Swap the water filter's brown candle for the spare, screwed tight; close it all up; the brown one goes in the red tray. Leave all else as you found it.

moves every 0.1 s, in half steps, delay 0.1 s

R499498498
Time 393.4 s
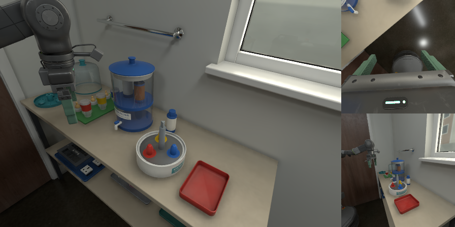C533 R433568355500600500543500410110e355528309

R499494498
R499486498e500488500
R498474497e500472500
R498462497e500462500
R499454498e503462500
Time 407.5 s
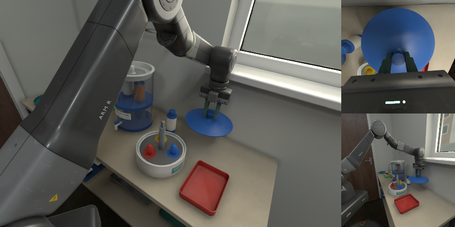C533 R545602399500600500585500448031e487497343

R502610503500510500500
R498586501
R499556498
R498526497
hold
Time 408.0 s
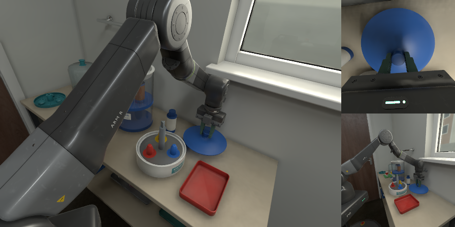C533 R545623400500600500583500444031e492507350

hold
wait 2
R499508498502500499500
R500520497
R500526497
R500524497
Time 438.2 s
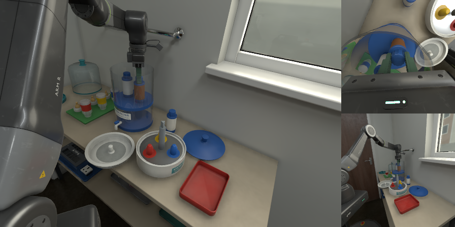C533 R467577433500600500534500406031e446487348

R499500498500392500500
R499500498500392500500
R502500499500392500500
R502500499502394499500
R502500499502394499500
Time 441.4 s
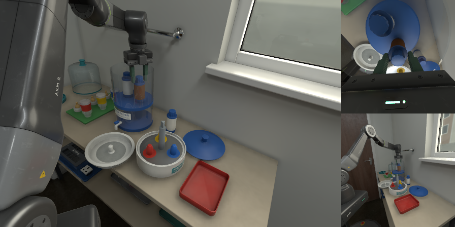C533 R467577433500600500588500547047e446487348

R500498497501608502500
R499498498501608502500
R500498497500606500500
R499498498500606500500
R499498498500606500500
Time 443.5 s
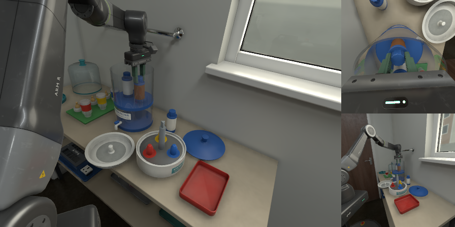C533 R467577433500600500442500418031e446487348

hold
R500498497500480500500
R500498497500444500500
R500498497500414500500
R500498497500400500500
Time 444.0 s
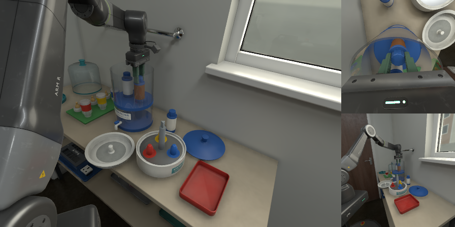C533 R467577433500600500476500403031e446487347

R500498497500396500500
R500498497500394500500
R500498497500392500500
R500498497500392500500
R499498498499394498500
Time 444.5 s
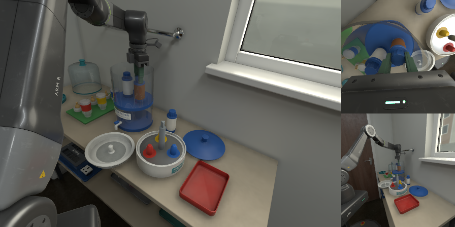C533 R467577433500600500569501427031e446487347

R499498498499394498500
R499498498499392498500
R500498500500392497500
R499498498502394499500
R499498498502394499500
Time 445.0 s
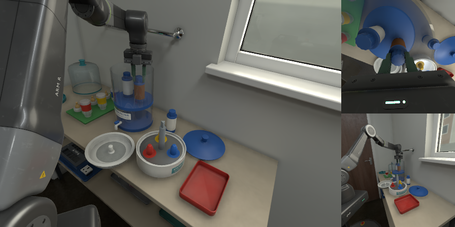C533 R467577433499600500598501518031e446487348

R499498498502392499500
R499498498502392499500
R499498498502394499500
R499498498502394499500
R499498498502400499500
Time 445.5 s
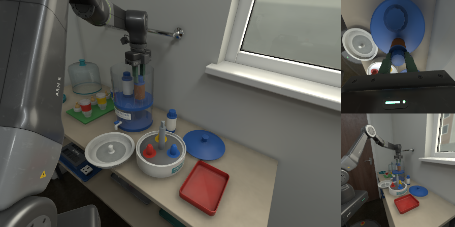C533 R467576433499600500537501593031e446487348

R499498498502412499500
R498498497502438499500
R498498497502472499500
hold
hold
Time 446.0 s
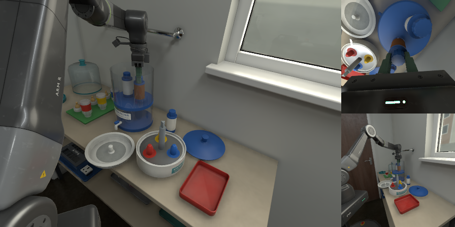C533 R467576433500600500492500600031e446487348

R498498497503500500516
hold
hold
hold
R500498500500506500500
R500500500500538500500
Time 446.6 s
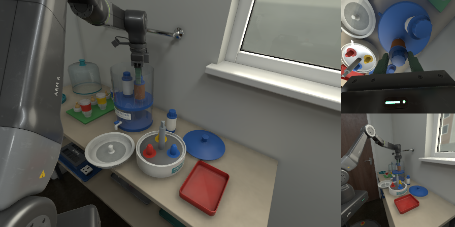C533 R467576433500600500492500600047e446487347

R500500497500574500500
R500498497500594500500
R500498497500602500500
R500498497500606500500
R500498497500606500500
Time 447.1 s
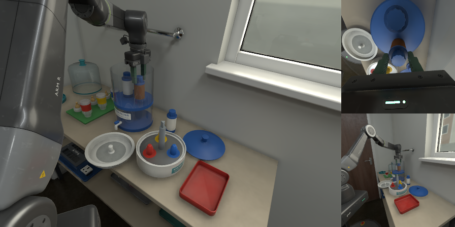C533 R467577433500600500570500571047e446487348

R499498498500606500500
R499498498500608500500
R500498497502608499500
R500498497503606500500
R499498498501606502500
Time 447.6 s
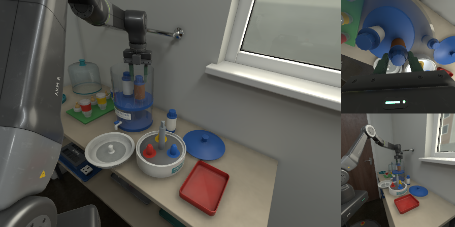C533 R467576433500600501598500479047e446487347

R500498497500606500500
R500498497500606500500
R499498498501608502500
R500498497501608502500
R500498497500606500500
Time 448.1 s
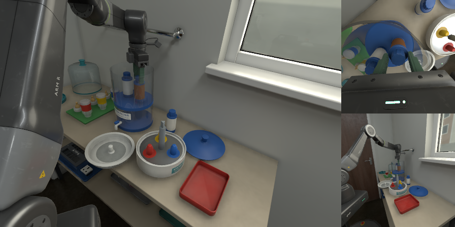C533 R467576433500600500534500406047e446487347

R499498498500606500500
R499498498500604500500
R500498497501594502500
R500498497501578502500
R500498497500544500500
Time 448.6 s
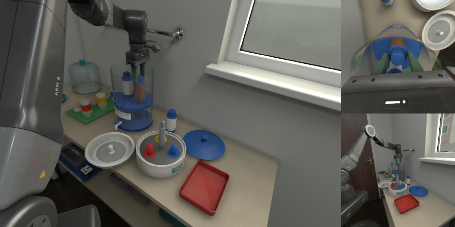C533 R467576433500600500448500415047e446487347

R499498498500514500500
R499498498500502500500
hold
R500500497500500500460
R500500497500500500460
R500498497500500500460
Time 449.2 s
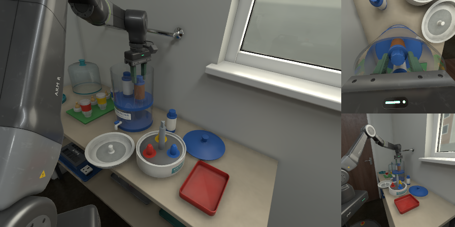C533 R467576433500600500442500418047e446487348

R499498498502500499460
R499498498502500499490
R499498498500500500490
R499498498500492500490
R499498498500460500500
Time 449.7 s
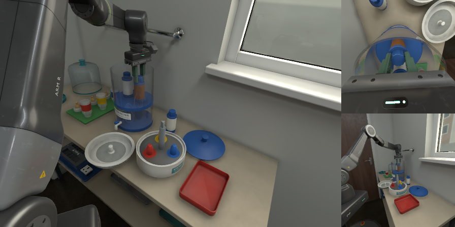C533 R467576433500600500443500418031e446487348

R499498498500426500500
R499498498500404500500
R499498498500394500500
R499498498500392500500
R500498497500392500500
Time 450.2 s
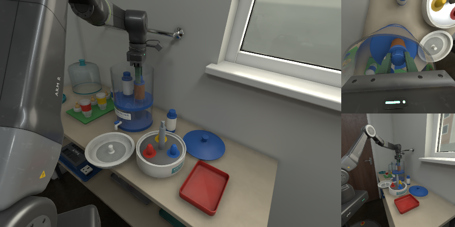C533 R467576433500600500517500401031e446487348

R500498497500390500500
R500498497500390500500
R499498498500390500500
R499498498502390499500
R500498497502392499500
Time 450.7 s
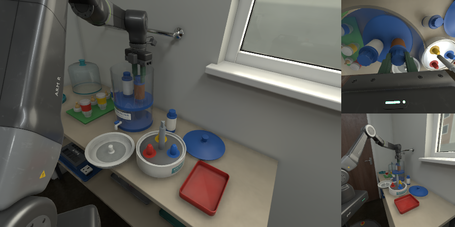C533 R467576433500600500593500464031e446487347

R500498497500392500500
R500498497500390500500
R500498497500390500500
R500498497502390499500
R500498497502390499500
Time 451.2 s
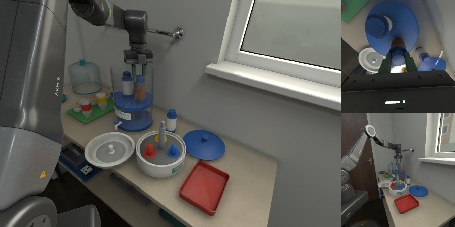C533 R467576433500600500579500561031e446487347

R499498498502392499500
R499498498502398499500
R499496498502414499500
R500492497502436499500
R500492497500466500500
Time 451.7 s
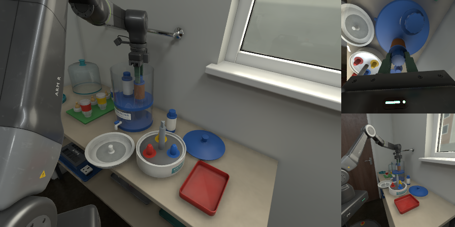C533 R467576433500600500501500600031e446487347

hold
hold
R500480497500502500500
R500458497500506500500
R499432498502518499500
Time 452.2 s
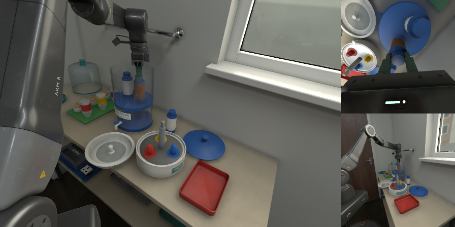C533 R467573433500600500493500600031e446486346

R499412498500530500500
R500390497500540500500
R500380497500546500500
R499380496500546500500
R501390494500544500500
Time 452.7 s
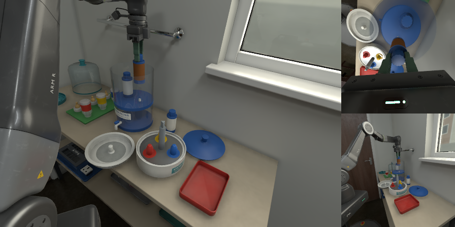C533 R467546433500600500526500597031e446483342

R510416484500540500500
R522444470500536500500
R539476452500538500500
R552502434500540500500
R564524420500542500500
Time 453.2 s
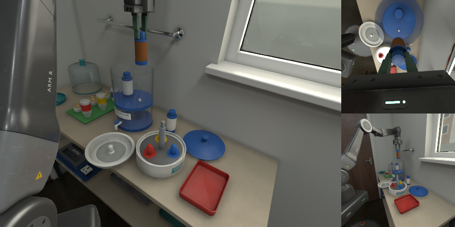C533 R474531425500600500560500580031e449477334

R571536412500544500500
R573542408500544500500
R571542409500542500500
R571540409500542500500
R571540409499544498500
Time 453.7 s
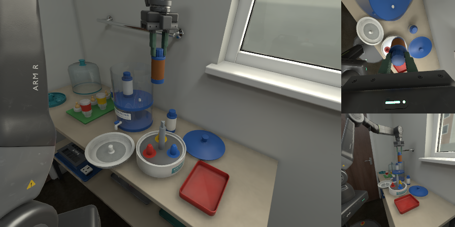C533 R493542402499600500587500549031e454469317

R573542408499544498500
R571544409500544500500
R571546409500544500500
R569548410499544498500
R568552414499546498500
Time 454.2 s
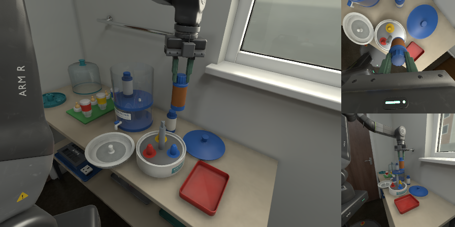C533 R513555377500600501600500509031e459466307

R566558415500548500500
R564566420500548500500
R561572422500550500500
R554582430500552500500
R549588439500552500500
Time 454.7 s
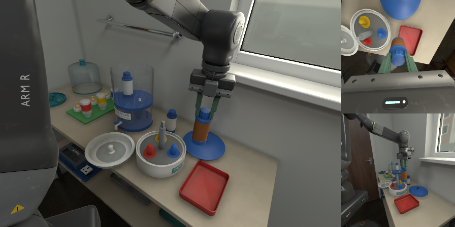C533 R530573355500600501593501463031e469468306

R537596453499548498500
R524596466499544498500
R511578481500534500500
R502552493500522500500
R499524498
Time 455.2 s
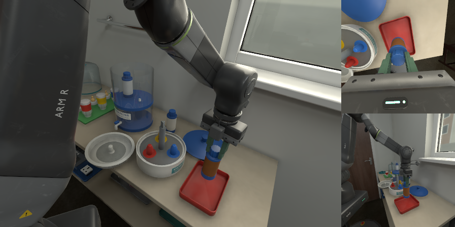C533 R538596346500600500573500432031e479473312

R497506500500502500500
R499498498
hold
hold
hold
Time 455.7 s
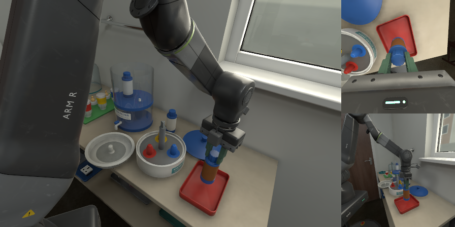C533 R538599346500600500570500429031e481475314

R496514498
R493530498
R494536499
R497536500
R499534498
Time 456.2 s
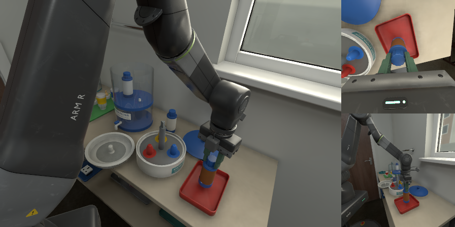C533 R537606346500600500570500429031e483477316

R499530498
R498518497
hold
hold
R499498498500500500523
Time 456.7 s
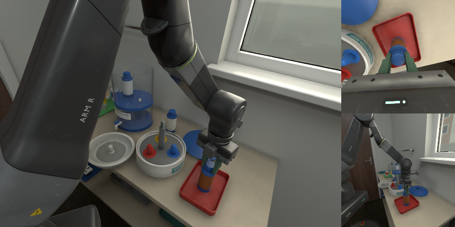C533 R537612346500600500570500429031e487480319

hold
hold
hold
hold
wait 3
R499478498500490500500
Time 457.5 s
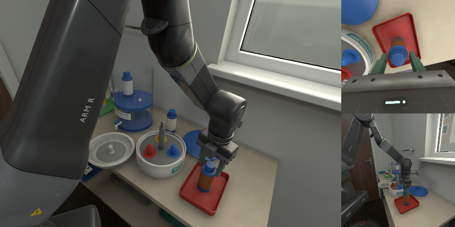C533 R537611346500600500570500429054e487480319

R499458498500480500500
R498456501502480499500
R495470507500484500500
R488480527500478500500
R478484550500470500500
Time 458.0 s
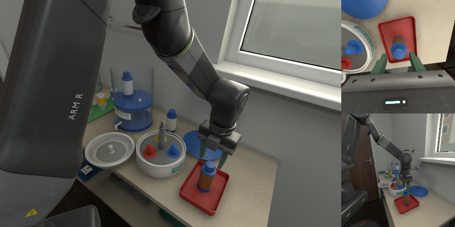C533 R536603349500600500582500443054e482476317

R468486576500460500500
R461486594500452500500
R459486603500446500500
R457486604500446500500
R456486606500446500500
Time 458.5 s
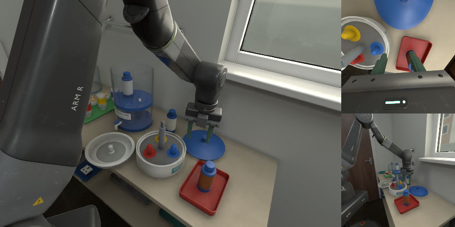C533 R528600371500600500598500479054e477478324

R456486606500446500500
R457488604503446500500
R457488604503448500500
R457488604500448500500
R459488603500448500500
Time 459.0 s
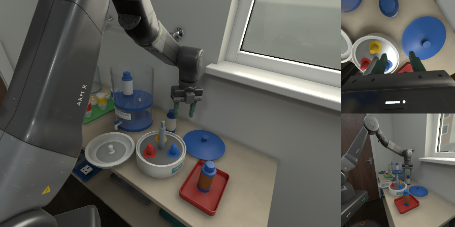C533 R515596404500600499594500535054e470486341

R461490596503450500500
R466492583503456500500
R476498557500466500500
R486506534500476500500
R494506515
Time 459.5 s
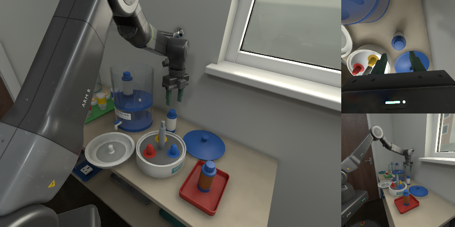C533 R507596423500600499575500566054e466495351

hold
hold
hold
R498518497
R498540497
R499552498500498500500
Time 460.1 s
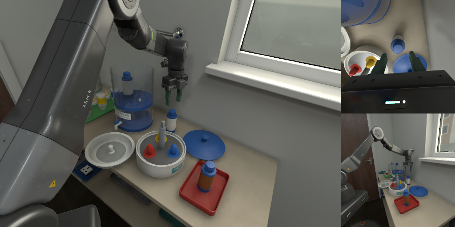C533 R507599424500600500574500567054e467497353

R500552497
R500546497
R499540498
R499522498
hold
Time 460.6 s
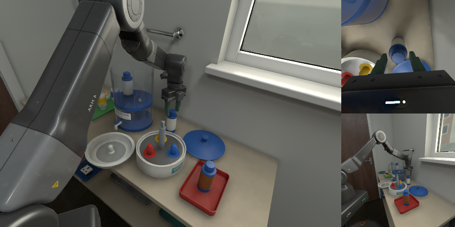C533 R507612424500600500574500567054e468502357

hold
R499498498
hold
R499498498500500500460
R499498496500500500460
R499498496502500499460
R499498498
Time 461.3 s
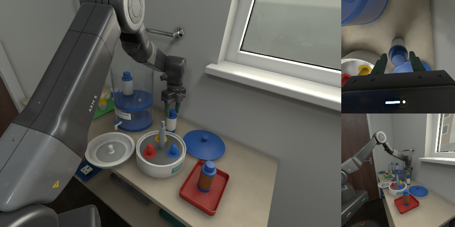C533 R507612424500600500574500567054e468501357

hold
R499498498500500500464
hold
hold
R500484497501498502500
R500456497501490502500
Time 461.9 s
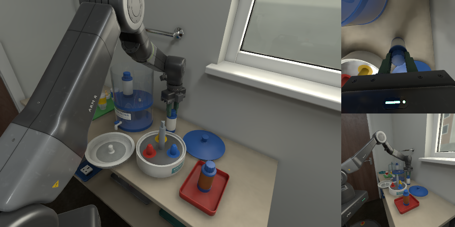C533 R507612424500600500573500568031e468501357

R499422498500482500500
R496392498500476500500
R496376498500472500500
R496370498500470500500
R492382499500472500500
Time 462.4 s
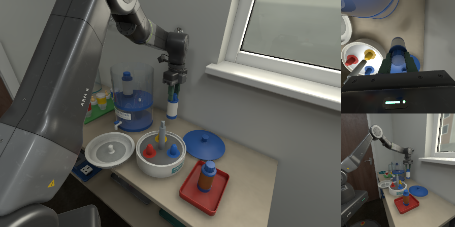C533 R506584424500600500556500583031e465491348

R489400499500476500500
R485418491502480499500
R481432482502482499500
R479432483500482500500
R483420498500478500500
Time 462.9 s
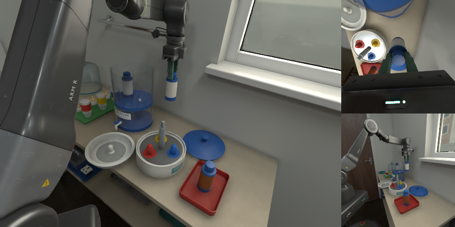C533 R503564422500600501540499592031e462484342

R486412511500476500500
R481408518500474500500
R471412518500472500500
R458420515500472500500
R443436512500472500500
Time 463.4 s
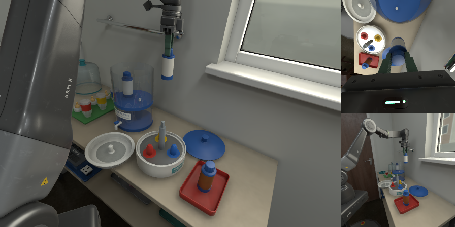C533 R495539426500600500514500599031e458483341

R427456514500474500500
R411474516500474500500
R399488520502474499500
R407500517502476499500
R430512511501480502500
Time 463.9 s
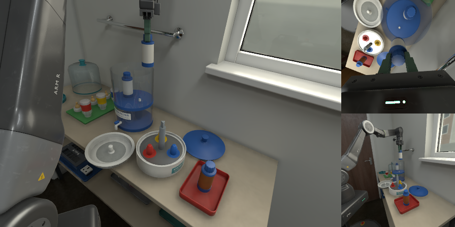C533 R472533432501600500490500599031e448482342

R462518507500486503500
R487516500
R499510498500498500500
R500502497
hold
